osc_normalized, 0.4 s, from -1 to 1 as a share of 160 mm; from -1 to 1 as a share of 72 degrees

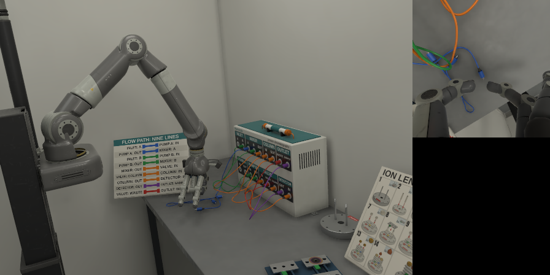R 533 -19 69, -5 0 -100, -70 -72 3, 21, tips 0 -24 158, 30 125 157, 0 21 160, -30 125 157. Base. Camera 29 -1414 689, 36 90 -25, 91 -40 -11

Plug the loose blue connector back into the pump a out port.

[0.024, -0.002, -0.038, 0.000, 0.000, 0.000, 0.73, 0.000, 0.000, 0.000, 0.000, 0.000, 0.000, 0.000, 0.000, 0.000, 0.000, 0.000, 0.000, 0.000, 0.000, 0.000]
